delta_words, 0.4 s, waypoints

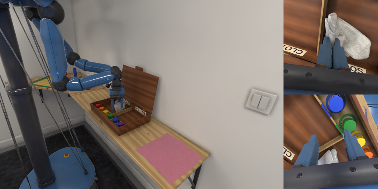R -144 501 922, 0 100 0, -96 0 -27, 51. L -147 522 1061, 16 97 -18, -63 24 74, 7. Base. Camera 627, 2 40 91, 100 -5 0

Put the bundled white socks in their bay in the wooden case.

R left 1 up 1 away 1 tipaway 0 L left 34 down 32 away 39 tipnear 6 tipright 4 close 1 B500500500
